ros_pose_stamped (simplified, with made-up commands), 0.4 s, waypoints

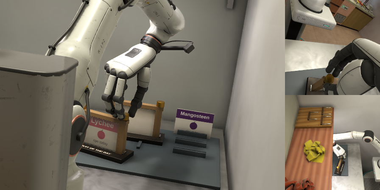R 562 -64 151, -3 3 -100, -77 64 4, 27, tips 21 42 176, 34 90 178, 9 91 178, -15 60 81, -32 59 74. Base. Camera -702 -247 563, 96 11 -27, 14 -98 12
pose: {position: {x: 0.5623, y: -0.0638, z: 0.1508}, orientation: {x: 0.425, y: -0.905, z: -0.019, w: 0.010}}
gripper: {position: 0.0271}
thumb: {thumb_x: 0.0215, thumb_y: 0.0418, thumb_z: 0.1764}
index: {index_x: 0.0341, index_y: 0.0895, index_z: 0.1779}
middle: {middle_x: 0.0089, middle_y: 0.0907, middle_z: 0.1781}
ring: {ring_x: -0.0146, ring_y: 0.0601, ring_z: 0.0808}
little: {little_x: -0.0316, little_y: 0.0593, little_z: 0.0740}
base: {forward: 0.0000, left: 0.0000, turn_left: 0.000}

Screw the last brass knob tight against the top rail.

pose: {position: {x: 0.5611, y: -0.0632, z: 0.1512}, orientation: {x: 0.636, y: -0.772, z: -0.016, w: 0.015}}
gripper: {position: 0.0287}
thumb: {thumb_x: 0.0215, thumb_y: 0.0411, thumb_z: 0.1764}
index: {index_x: 0.0336, index_y: 0.0906, index_z: 0.1779}
middle: {middle_x: 0.0089, middle_y: 0.0916, middle_z: 0.1782}
ring: {ring_x: -0.0135, ring_y: 0.0562, ring_z: 0.0911}
little: {little_x: -0.0303, little_y: 0.0558, little_z: 0.0828}
base: {forward: 0.0000, left: -0.0001, turn_left: 0.000}
